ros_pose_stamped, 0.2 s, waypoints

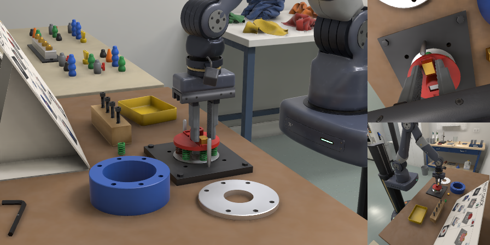R 452 32 931, 0 0 -100, 99 -13 0, 24. Base. Camera 1043 947 1329, -48 -81 -33, -86 51 0
pose: {position: {x: 0.4521, y: 0.0315, z: 0.9312}, orientation: {x: -0.751, y: -0.660, z: 0.002, w: 0.000}}
gripper: {position: 0.0237}
base: {forward: 0.0000, left: 0.0000, turn_left: 0.000}

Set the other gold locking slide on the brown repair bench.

pose: {position: {x: 0.4515, y: 0.0313, z: 0.9273}, orientation: {x: -0.751, y: -0.660, z: 0.002, w: 0.000}}
base: {forward: 0.0000, left: -0.0001, turn_left: 0.000}
